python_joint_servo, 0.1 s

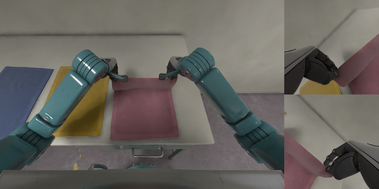R joints 36 20 -38 116 8 -94 42, 504 -128 936, 7 0 -100, 100 0 7, 0, tips 15 43 122, 27 52 124, 4 55 125. L joints 34 18 -38 117 6 -95 41, 497 119 936, 8 0 -100, -100 0 -8, 0, tips 19 -41 123, 21 -56 126, 5 -53 125. Torso joints 333. Base. Head 0 57. Camera 129 0 1375, 54 0 -84, 0 -100 0
right.servo_j([0.624, 0.355, -0.664, 2.018, 0.146, -1.635, 0.737])
right.gripper.move(0.000)
right.move_thumb(0.015, 0.043, 0.122)
right.move_index(0.027, 0.052, 0.124)
right.move_middle(0.004, 0.055, 0.125)
left.servo_j([0.599, 0.318, -0.658, 2.035, 0.106, -1.654, 0.723])
left.gripper.move(0.000)
left.move_thumb(0.019, -0.041, 0.123)
left.move_index(0.021, -0.056, 0.126)
left.move_middle(0.005, -0.053, 0.125)
torso.move(0.333)
base.move(0.000, 0.000, 0.000)
head.move(0.000, 0.998)

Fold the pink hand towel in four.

right.servo_j([0.548, 0.386, -0.678, 2.142, 0.105, -1.674, 0.769])
right.move_thumb(0.019, 0.069, 0.109)
right.move_index(0.020, 0.038, 0.116)
right.move_middle(0.005, 0.046, 0.120)
left.servo_j([0.526, 0.341, -0.680, 2.154, 0.059, -1.695, 0.754])
left.move_thumb(0.019, -0.068, 0.110)
left.move_index(0.020, -0.035, 0.115)
left.move_middle(0.005, -0.045, 0.120)
